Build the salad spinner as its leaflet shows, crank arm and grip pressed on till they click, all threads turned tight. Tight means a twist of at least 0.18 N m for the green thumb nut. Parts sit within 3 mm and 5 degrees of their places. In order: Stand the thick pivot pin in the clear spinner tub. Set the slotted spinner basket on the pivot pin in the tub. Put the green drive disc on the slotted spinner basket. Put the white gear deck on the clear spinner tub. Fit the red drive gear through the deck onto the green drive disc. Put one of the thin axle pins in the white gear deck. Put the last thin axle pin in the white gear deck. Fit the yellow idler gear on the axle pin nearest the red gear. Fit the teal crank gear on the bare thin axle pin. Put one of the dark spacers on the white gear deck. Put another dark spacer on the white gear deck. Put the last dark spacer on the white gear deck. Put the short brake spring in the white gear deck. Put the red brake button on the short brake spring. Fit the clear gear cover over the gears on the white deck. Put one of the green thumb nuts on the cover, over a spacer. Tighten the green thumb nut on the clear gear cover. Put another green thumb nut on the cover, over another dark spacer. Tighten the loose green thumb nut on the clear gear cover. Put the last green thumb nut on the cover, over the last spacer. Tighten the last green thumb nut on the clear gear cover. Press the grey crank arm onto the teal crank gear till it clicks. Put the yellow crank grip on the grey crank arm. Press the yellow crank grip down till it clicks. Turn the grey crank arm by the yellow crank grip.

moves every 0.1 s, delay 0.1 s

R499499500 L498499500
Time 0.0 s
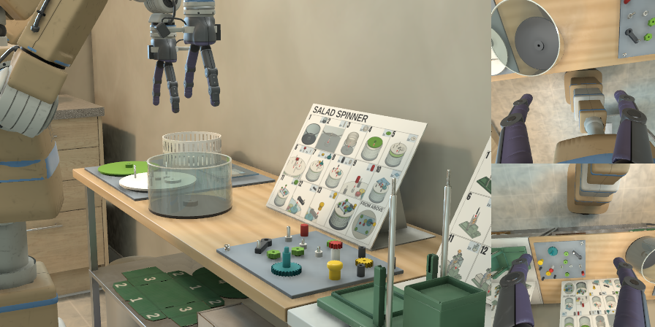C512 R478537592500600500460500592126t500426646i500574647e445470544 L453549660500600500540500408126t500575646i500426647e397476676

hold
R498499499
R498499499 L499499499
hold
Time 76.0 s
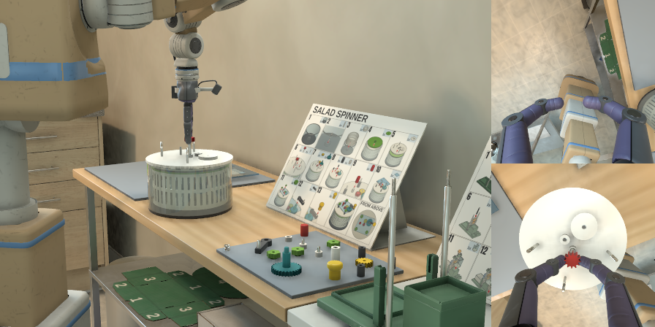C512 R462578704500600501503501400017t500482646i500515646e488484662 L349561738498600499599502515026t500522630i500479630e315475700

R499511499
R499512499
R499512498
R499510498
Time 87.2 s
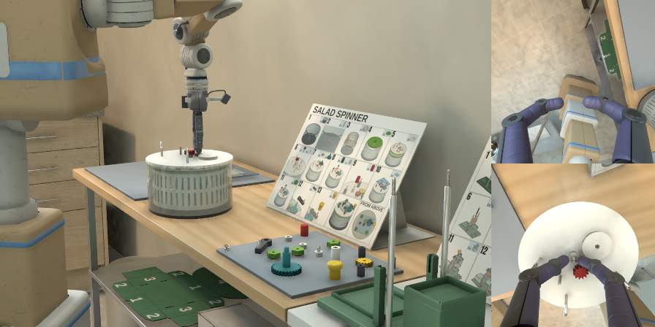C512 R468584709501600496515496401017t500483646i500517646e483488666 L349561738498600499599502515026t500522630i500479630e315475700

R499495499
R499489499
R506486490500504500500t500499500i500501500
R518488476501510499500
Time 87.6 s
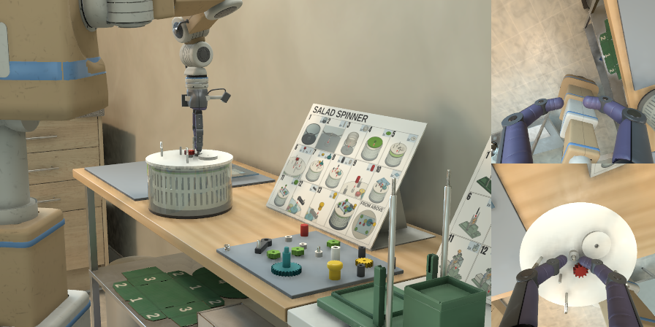C512 R468582709501600496515496401018t500482646i500517646e485486665 L349561739498600499599502515026t500522630i500479630e315475700

R531495462501516499500
R540503452501520500500
R542509447500523500500
R540511446500523499500
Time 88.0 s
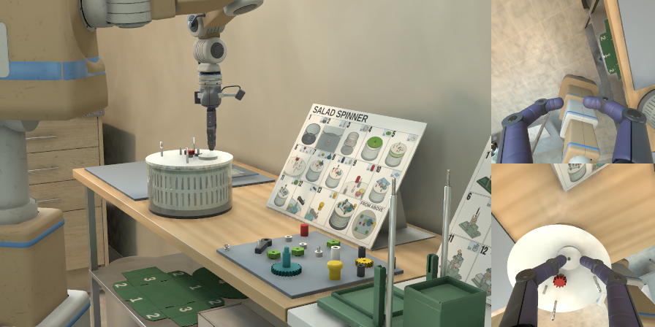C512 R482581693500600497491497400020t500482646i500518646e502487647 L349561738498600499599502515026t500522630i500479630e315475700

R539513444500523499500
R536513443501523499500
R534514441501523499500
R533514440500523500500
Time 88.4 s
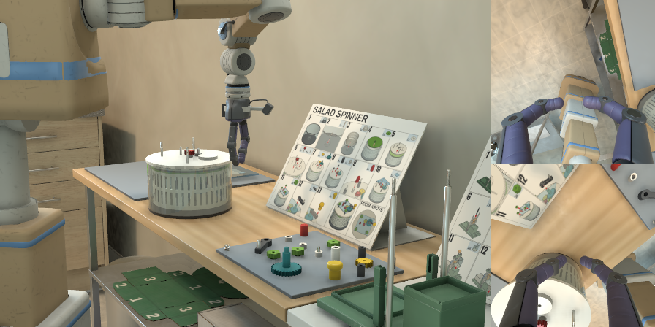C512 R498587670501600498458499409020t500482646i500518646e513492623 L349561738498600499599502515026t500522630i500479630e315475700

R531514440500523500500
R528514440501523500500
R527515437501524499500
R525515436500524499500e491506444
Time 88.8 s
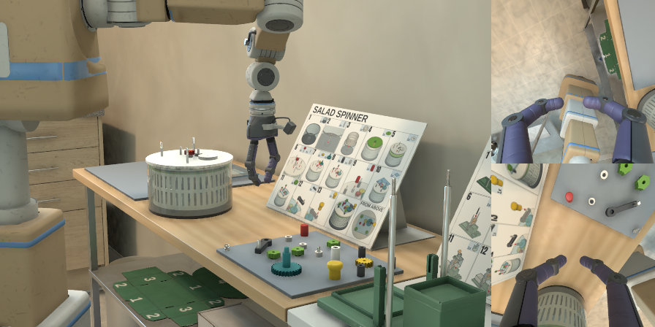C512 R511594645500600499430499428020t500482646i500518646e515495597 L349561738498600499599502515026t500522630i500479630e315475700

R523515436500523499500
R520515437501523500500
R517513443500520500500
R512509458500515500500e488504474
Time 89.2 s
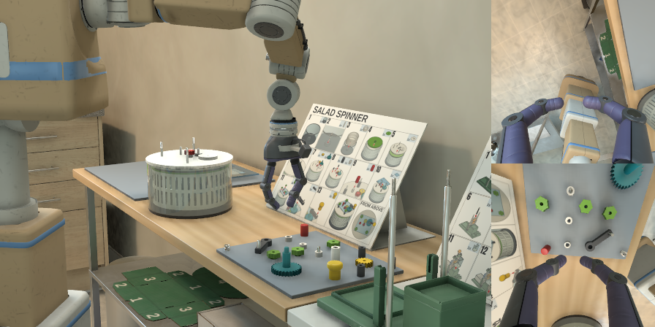C512 R521601618500600500410500456020t500482646i500518646e509497576 L349561738498600499599502516026t500522630i500479630e315475700

R507505474500509499500e492503484
R503501488
R500499497500501500500
hold
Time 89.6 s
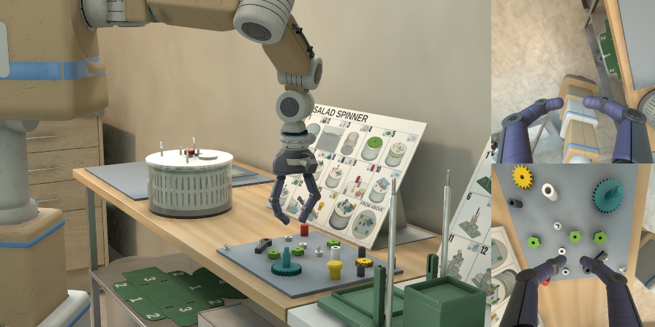C512 R524603609500600500406500466020t500482646i500518646e507497571 L349561738498600499599502515026t500522630i500479630e316475700

hold
B497498502
B489492506
R499498498 B479483513
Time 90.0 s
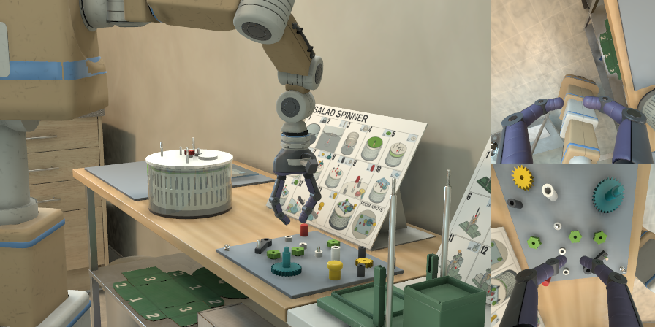C512 R524603609500600500406500466020t500482646i500518646e508497570 L349561738498600499599502516026t500522630i500479630e316475697

B471476518
B467474520
B468475519
B474480515
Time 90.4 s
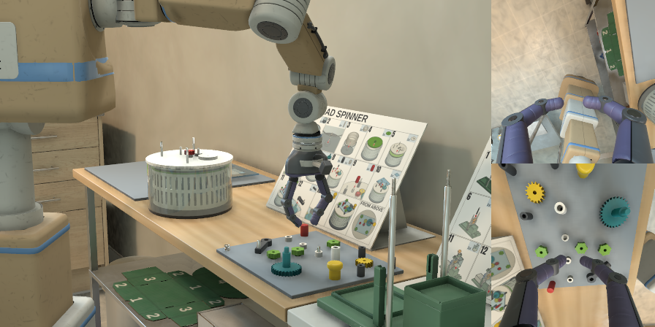C512 R532603602499600500408500461020t500482646i500518646e518497563 L351561722498600499598502521026t500522630i500479630e319475680

B484487509
hold
hold
hold
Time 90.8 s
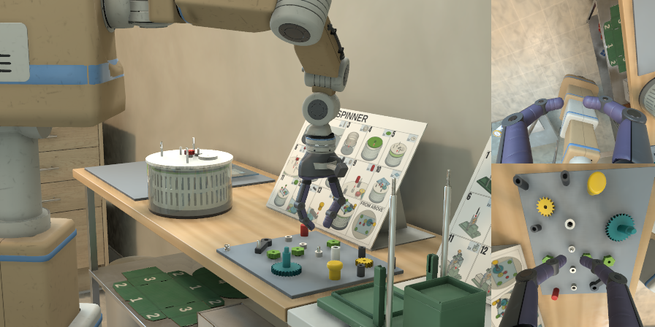C512 R536603600500600500409500459020t500482646i500518646e521497562 L351561715498600499597502523026t500522630i500479630e321476675

hold
hold
hold
hold
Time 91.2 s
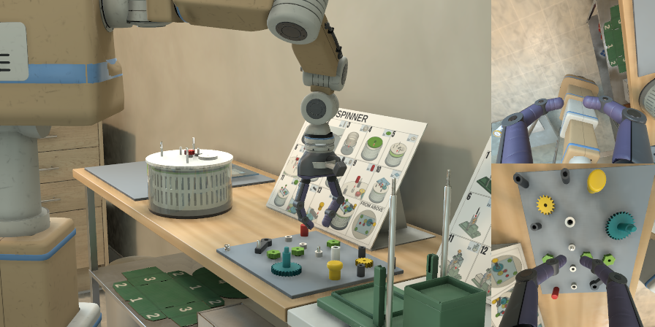C512 R536603600500600500409500459020t500482646i500518646e521497561 L352561716498600499597502523026t500522630i500479630e321475675

hold
hold
hold
R500500500500504500500
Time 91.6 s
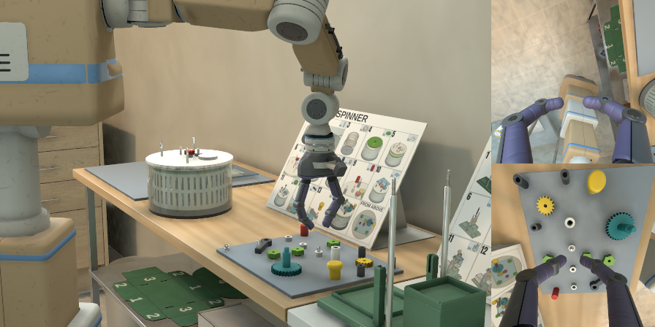C512 R536603600500600500409500459020t500482646i500518646e521497561 L351561716498600499597502523026t500522630i500479630e321475675

R501502501500507499500
R500501501500505499500
hold
R499499499
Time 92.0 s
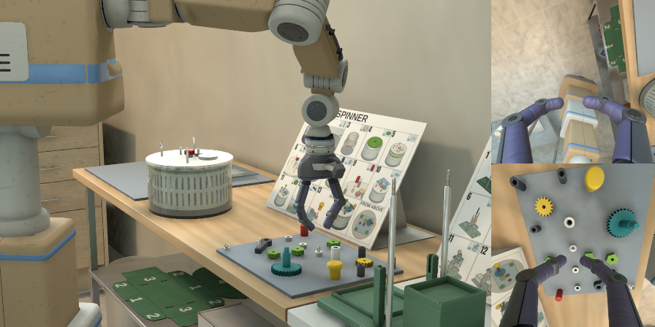C512 R536604601500600500406500465020t500482646i500518646e522498562 L352561716498600499597502523026t500522630i500479630e321475675

hold
hold
R499512500501501500500
R499526501
R500526501e509502527
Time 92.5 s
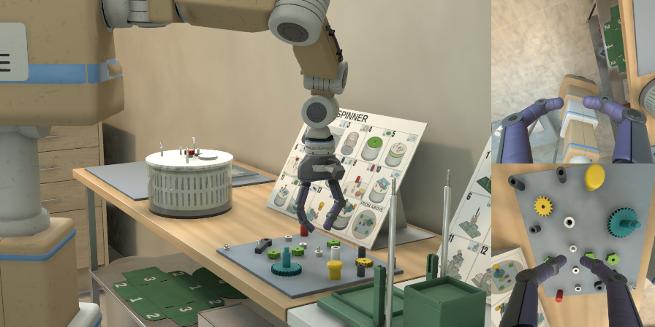C512 R536608601500600500406500466020t500482646i500518646e523499566 L351561716498600499597502523026t500522630i500479630e321475675

R500519499500500500500e510495531
R498510498e507494524
hold
hold
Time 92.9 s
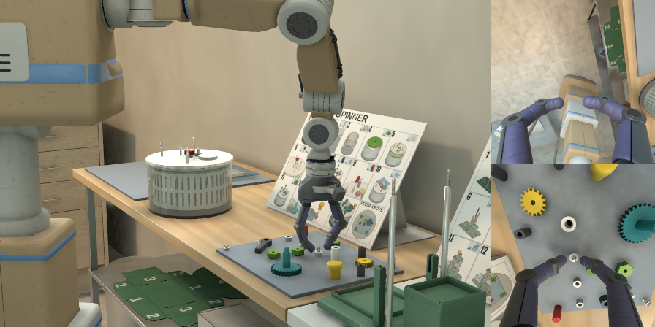C512 R536616601500600500406500466020t500482646i500518646e526497575 L352561716498600499597502523026t500522630i500479630e321475675

Rt500505500i500495500
hold
Rt500505500
Rt500505500i500495500
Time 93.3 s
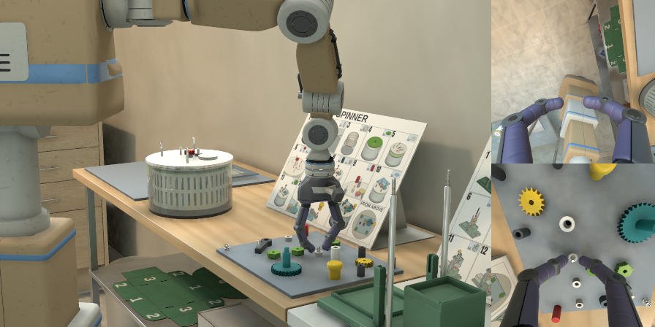C512 R536616601500600500406500466014t500485646i500515647e525497574 L351561716498600499597502523026t500522630i500479630e321475675

Rt500505500i500495500
Rt500505500i500495500
Rt500505500i500495500
Rt500501499i500498499
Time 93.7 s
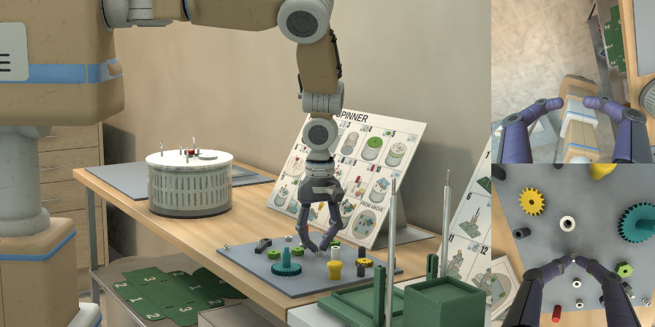C512 R536616601500600500406500466003t500491646i500511647e525497574 L352561716498600499597502523026t500522630i500479630e321475675

Rt500504498i500493497
Rt500507496i500488494
R499497499
R499490500t500508497
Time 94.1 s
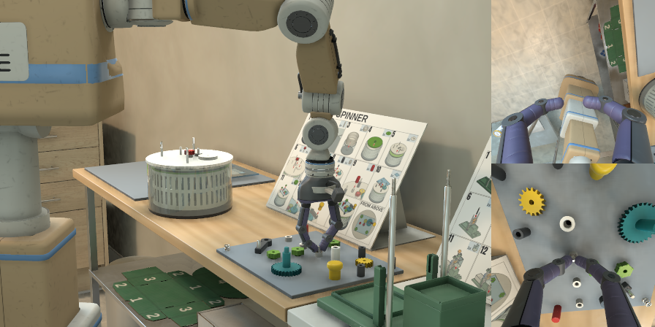C512 R536616601500600500406500466001t500492646i500510646e525497574 L352561716498600499597502523026t500522630i500479630e321475675

R499483499t500507497e499494492
R499481498e498491490
R499482499e499492493
R499489500e499495497
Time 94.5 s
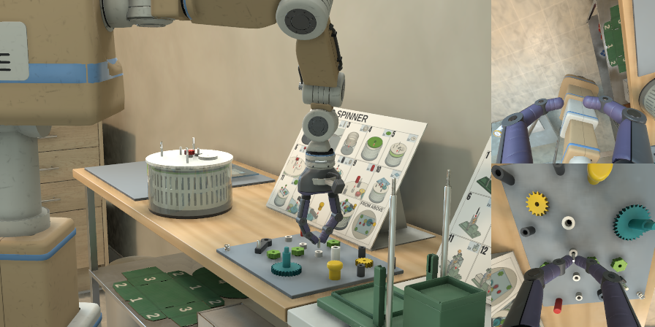C512 R536610601500600500406500466001t500492646i500509646e524494570 L351561716498600499597502523026t500522630i500479630e321475675

R499495499e501498502
hold
hold
hold
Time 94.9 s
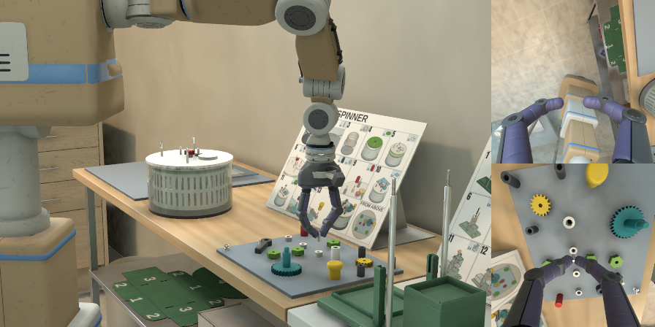C512 R536608601500600500406500466001t500492646i500509646e524493569 L352561716498600499597502523026t500522630i500479630e321475675

hold
R498499499
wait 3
R499489499
R498479501500499500500
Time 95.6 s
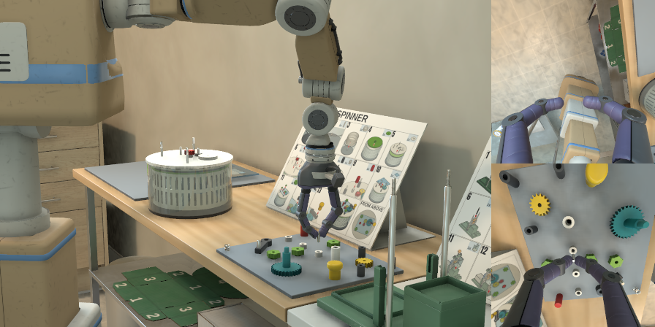C512 R536608601500600500406500466001t500492646i500509646e524493568 L352561716498600499597502523026t500522630i500479630e321475675

R493474513500495500500
R488473529500490500500
R482477545499485500500
R478482556499482500500
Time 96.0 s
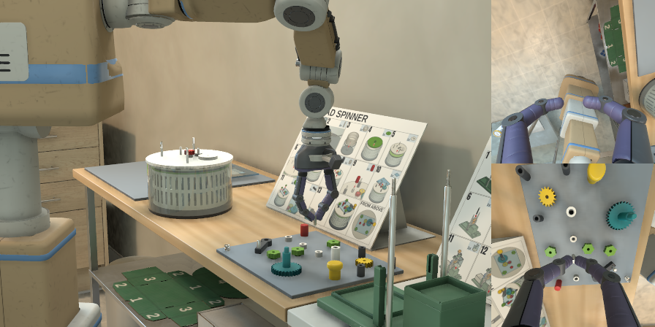C512 R533598609500600500410500457001t500492646i500509646e525492571 L351561716498600499597502523026t500522630i500479630e321475675

R475485560499480500500
R473485559499480500500
R471485557499480500500
R469485557499480501500
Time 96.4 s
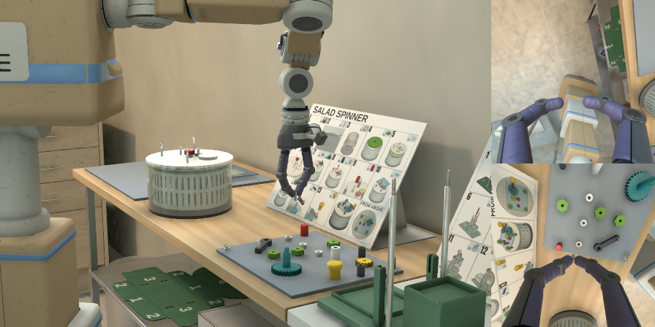C512 R523592634500600499426499433001t500492646i500509646e527495592 L352561716498600499597502523026t500522630i500479630e321475675

R467485556499480501500e493500561
R465485556500479500500
R465485554500480500500
R462486552499480501500e476491562
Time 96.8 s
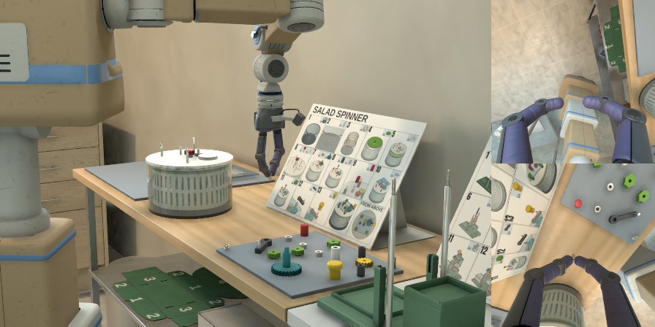C512 R509586658500600498449498414001t500492646i500509646e523494617 L352561716498600499597502523026t500522630i500479630e321475675

R460485551499480501500e468483560
R459485550500480500500e462482557
R458486548500481500500e458483552
R456486547500480501500
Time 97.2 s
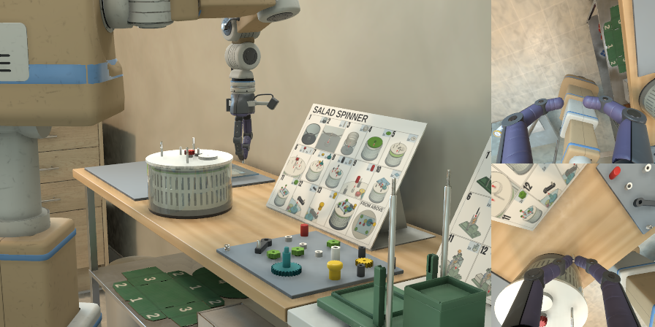C512 R493581680500600496476496403001t500492646i500509646e508487640 L351561716498600499597502523026t500522630i500479630e321475675

R457487543500481501500
R461491538500482501500
R474502524500489500500
R486510512501495500500
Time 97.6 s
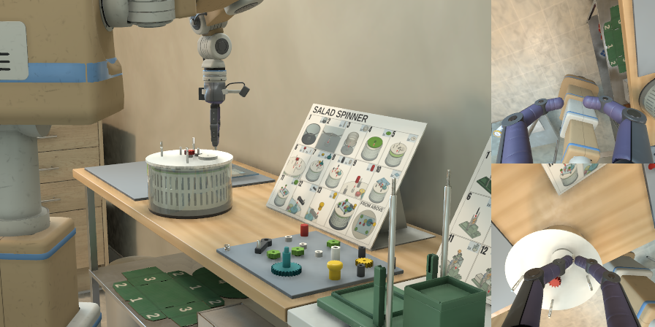C512 R477577698500600495502495400001t500492646i500509646e490486655 L351561716498600499597502523026t500522630i500479630e321475675

R495509502
hold
hold
hold
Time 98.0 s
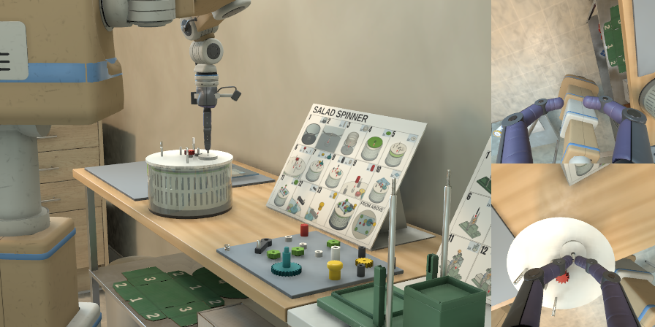C512 R475581700500600495504495400001t500492646i500509646e488488655 L352561716498600499597502523026t500522630i500479630e321475675

R499500498502500500500
R498501498503500500500
R499502498503500500500
R499504498
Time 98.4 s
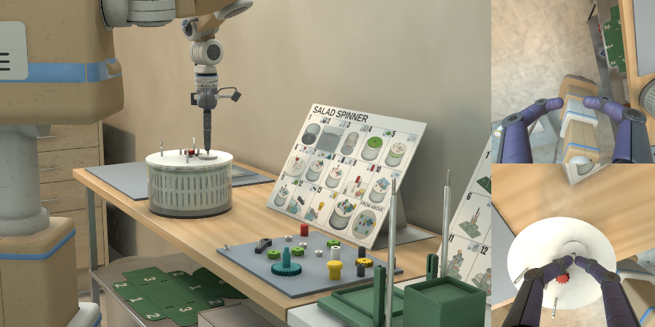C512 R474581700500600498504498400001t500492646i500509646e490488654 L351561716498600499597502523026t500522630i500479630e321475675

R499505498
R499505498
hold
hold
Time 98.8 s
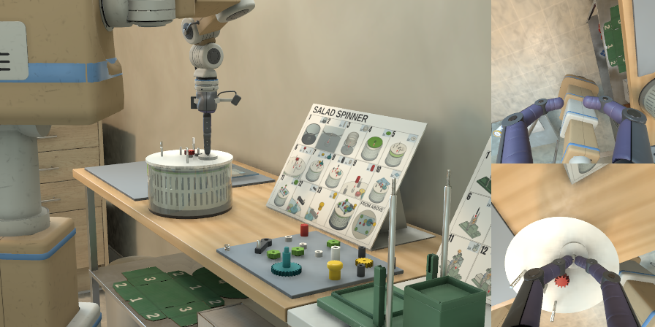C512 R475584700500600499504499400001t500492646i500509646e490490654 L351561716498600499597502523026t500522630i500479630e321475675

hold
hold
hold
R500498498
hold
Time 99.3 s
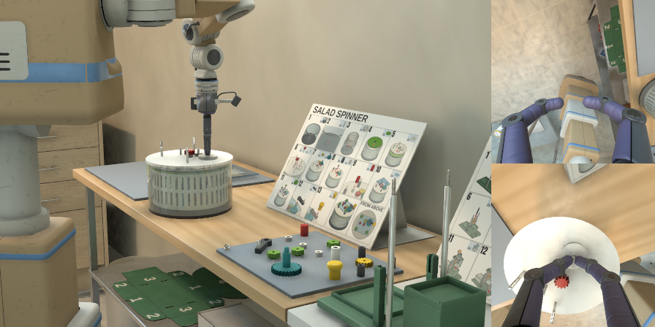C512 R475584700500600499504499400001t500492646i500509646e491490654 L352561716498600499597502523026t500522630i500479630e321475675

hold
R499498498
hold
Rt500505498i500492497
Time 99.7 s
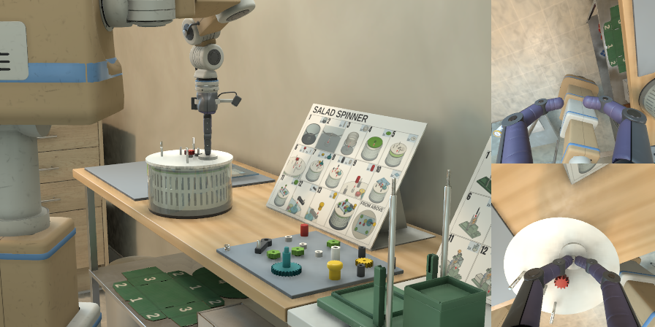C512 R475584700500600499504499400001t500492646i500509646e491490654 L351561716498600499597502523026t500522630i500479630e321475675

Rt500502499i500497499
Rt500499500i500501500
Rt500497500i500503500
Rt500495500i500505500
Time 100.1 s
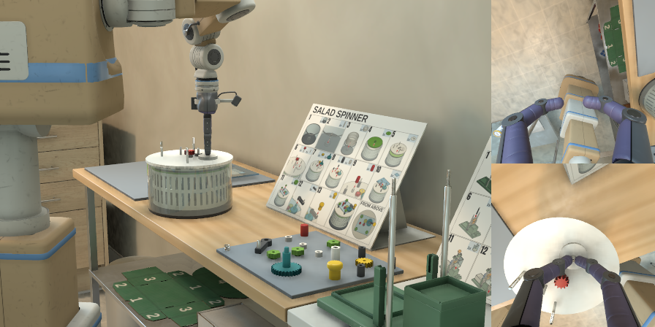C512 R475584700500600499504499400004t500490646i500511647e491489654 L351561716498600499597502523026t500522630i500479630e321475675

Rt500492500i500507500
Rt500494500i500505500
hold
R499497498
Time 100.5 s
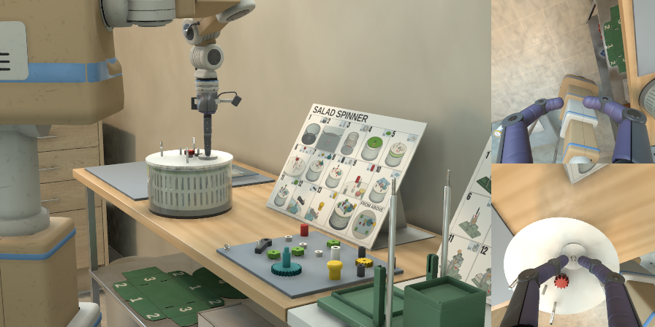C512 R475584700500600499504499400017t500483646i500517646e491489654 L351561716498600499597502523026t500522630i500479630e321475675

R499492498
R501487496500501500500t500494500i500506500
R514486486500509500500t500486500i500514500
R529490474500518500500
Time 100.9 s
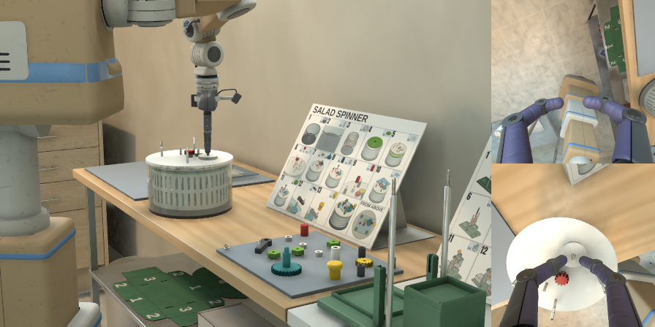C512 R476581699500600499502499400023t500480646i500519646e494487652 L351561716498600499597502523026t500522630i500479630e321475675

R541497463500526500500
R547505456500531500500
R548509454499532500500
R548509452499533499500
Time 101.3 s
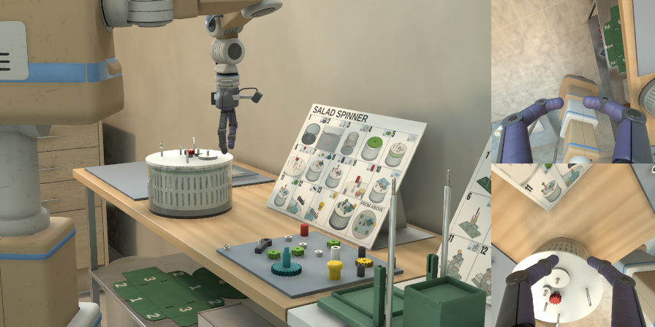C512 R493581684499600500464499407045t500469646i500531647e512489636 L352561716498600499597502523026t500522630i500479630e321475675

R545509451500532499500
R543511449500532499500
R542511448500532500500
R542511447499532500500
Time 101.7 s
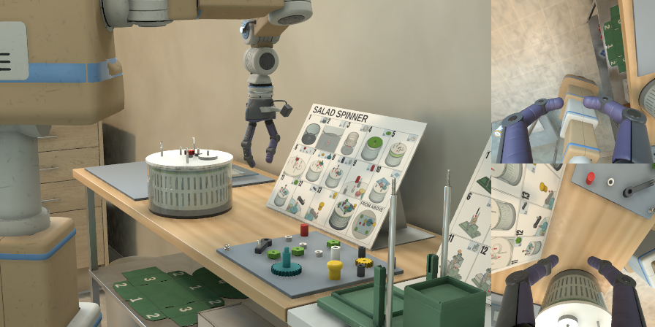C512 R513586663500600500425500433045t500469646i500531647e524493613 L352561716498600499597502523026t500522630i500479630e321475675

R540511448500532500500
R538512446500532499500
R536511444500532499500
R534510444500532499500
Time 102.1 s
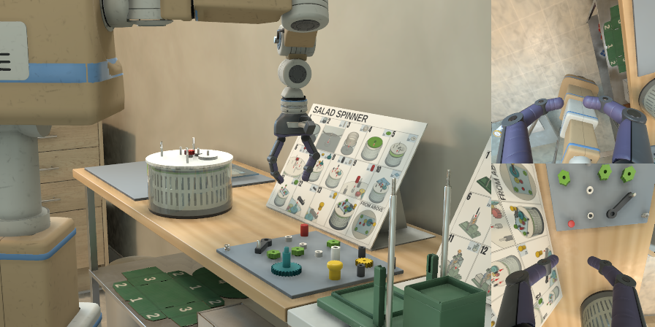C512 R529592641500600500403500474045t500469646i500531647e527494592 L352561716498600499597502523026t500522630i500479630e321475675

R534511442500533500500e497503460
R531512442500532500500e496504463
R529512441500532500500e494503466
R528512439500532499500e493502469
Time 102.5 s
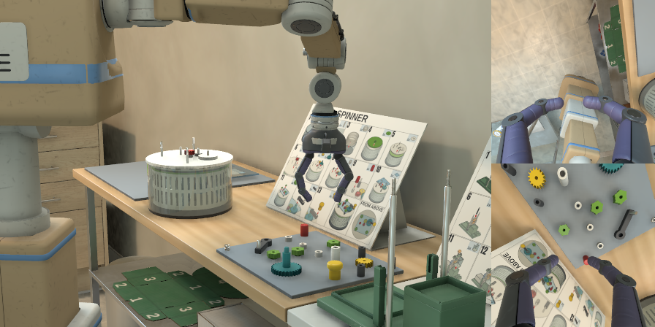C512 R544597617499600500402499522045t500469646i500531647e526495575 L352561716498600499597502523026t500522630i500479630e321475675

R526512441500531499500e493503475
R524512442500530499500e495504481
R519509453500525499500e494504486
R513505466500517500500
